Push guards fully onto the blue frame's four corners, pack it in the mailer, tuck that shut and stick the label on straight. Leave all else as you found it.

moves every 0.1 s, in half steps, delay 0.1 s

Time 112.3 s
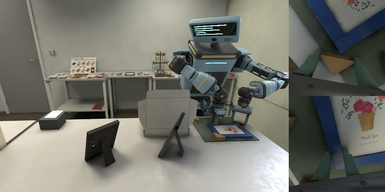C519 R615628476499600504504504400026e553533493 L660631484488598487427501568068e739562515

R500500500500500500500 L498504499
L495502497
L492502493
R500500500500500500500 L491502492
L492502493
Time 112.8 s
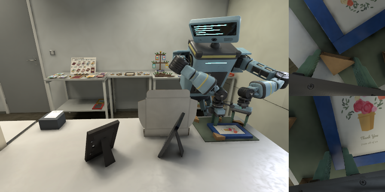C519 R615628476499600504504504400026e553533493 L659632483488599487427500569068e737563514

L492500493
L491500492e491494492
L491500492
L492500491
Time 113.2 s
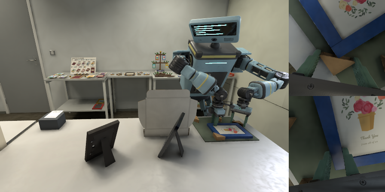C519 R615628476499600504504504400026e553533493 L657632481489599488427500569068e735562513

L492500491499498502500
L493500492
L492500493
L492500493
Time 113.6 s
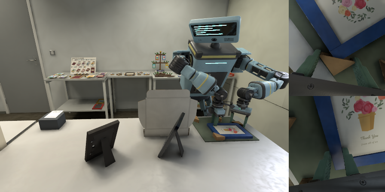C519 R615628476499600504504504400026e553533493 L656631480488598487426500568069e734562512

L492500491
L492500491
L493500492
L494502494
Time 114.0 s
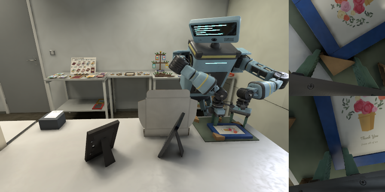C519 R615628476499600503503503400026e553533493 L654631478488599488426500568069e732562511

L494500494
R500500500500500500500 L500500500
hold
hold
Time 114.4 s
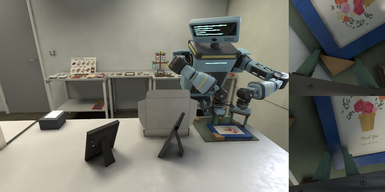C519 R615629476499600503503503400026e553533493 L654631478488598487427500568069e732562511

hold
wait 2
R500500500500500500514 L499500502501500498510
L501502503501500498509
L508500507501500498500
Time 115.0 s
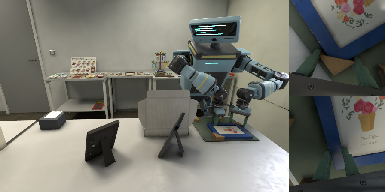C519 R615629476499600503503503400037e553533493 L654631478488599488427500568079e732562511

R500496500 L514500515502500497500
R500486500 L518498520505500496500
R498476499 L520500521506500494479
R498470492500496500500 L516500516507500492500
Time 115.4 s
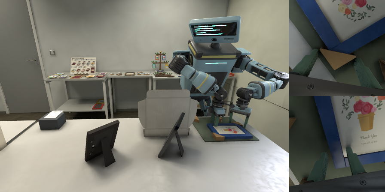C519 R615626476499600503503503400040e552531493 L657631481491599490427500568071e734562512

R495470481500488500500 L508500509506500494476
R487476458498476499500 L503498502504500498500
R480486435498462499500 L499500497503500499500
R474494413499450497500e504510498 L492500491
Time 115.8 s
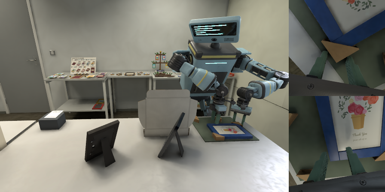C519 R613621469498600502516502401040e550530494 L659631483494600493427500568040e734561512

R471500398498440496500e509516496 L486500485
R470502392498436496500e515526495 L491500488
R470504397498438496500e520534493 L496500495
R475502416497450498500e522528494
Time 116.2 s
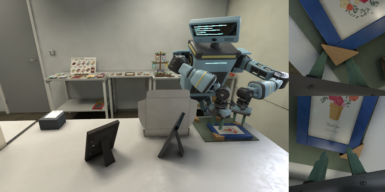C519 R606620447499600501556501417040e554535492 L657631481494600494427500568040e732562511

R484500444497466498500e520518493
R493500473498482499500
R498502492
hold
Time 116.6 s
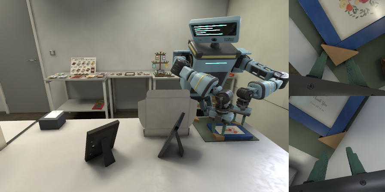C519 R603621437500600501573500431040e556538492 L657631481494600494427500568040e731562511

hold
R500518504506502494500
R500534507511504488500
R499546506509502492500
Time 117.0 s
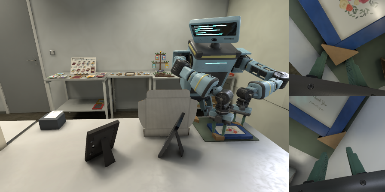C519 R603623438503600503572500431040e556541492 L657631481494600494427500568040e732562511

R500546504503500495500
R506532506501500498500
R508512507
R506502506
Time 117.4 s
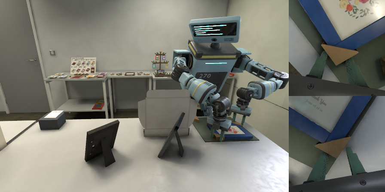C519 R603631439506600506572500430040e557546492 L657631481494600494427500568040e732562511

R501502503
hold
hold
hold
R504500505 L495500497
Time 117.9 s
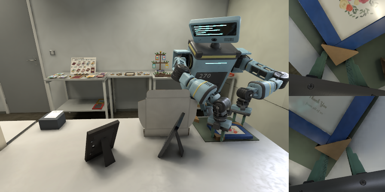C519 R604631440506600506572500430040e557546492 L657631481494600494427500568040e732562511

R509500508 L491500492
R511500509 L489500491
R509500508 L489500491
R509500508 L491500492
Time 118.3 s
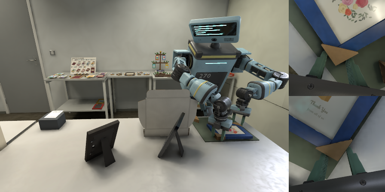C519 R605631441506600506572500430040e557546492 L655631480495600494427500568041e729562510

R515500511 L487500490
R517500510 L485500489
R521500512 L485500487
R521500512 L484498488
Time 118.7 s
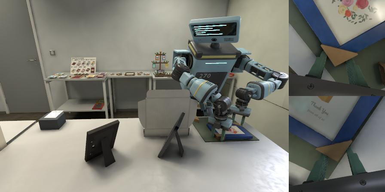C519 R605631441504600505572501430041e557545492 L655631479496600495426500568042e728562509

R522500513 L482498487
hold
hold
hold
R517500507 L491498495
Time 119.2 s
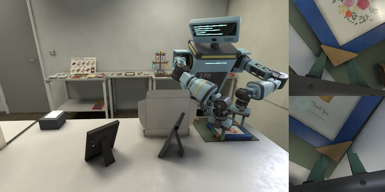C519 R605631442503600505572501430041e557545492 L654631479497600496426501567042e727562509

R510500503504502493514 L497500501494502506511
R506500501 L499500502
hold
R500502500
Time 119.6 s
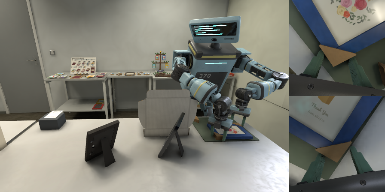C519 R606631442506600506572500430055e557546492 L654631479495600494427501568053e729562510

L502498501500500500503
R497498498
R494492494 L503496502
R496488495 L505494503
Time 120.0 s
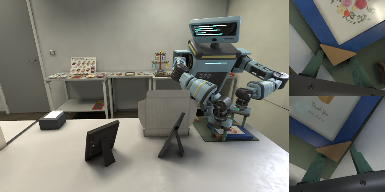C519 R605631441506600506571500430055e556546492 L655631479495600494427501568056e729562510

R498484499 L503490502
R499474502 L501482503
R498462503500502500503 L501472503500502500500
R494462518500508500500 L500466504500504500500
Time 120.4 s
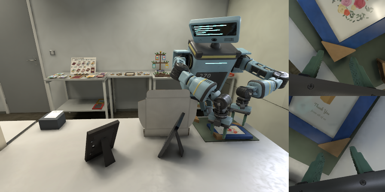C519 R605625441506600506571500429058e554543492 L655627480495600493427501568056e730560510

R490468541499516502506e460462509 L495466509500510500505
R488478569501528503500e447458516 L485472519501522498500
R486486591501538503506e439462522 L477480528501536498507
R481494605500544504500e436468527 L467490541501548498500
